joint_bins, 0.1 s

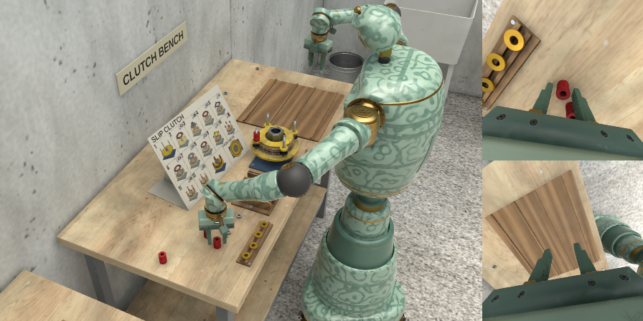R joints 120 80 -113 119 -120 110 -76, 369 -390 216, 0 0 -100, -98 20 0, 43. L joints 94 75 -122 86 111 -68 -32, 397 528 23, 0 1 -100, 87 50 1, 38. Torso joints 405. Base. Camera -143 1514 1273, 32 -70 -63, -91 -41 -1

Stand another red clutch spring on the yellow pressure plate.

128 128 128 128 128 128 128 99 128 128 128 128 128 128 128 0 128 128 128 128
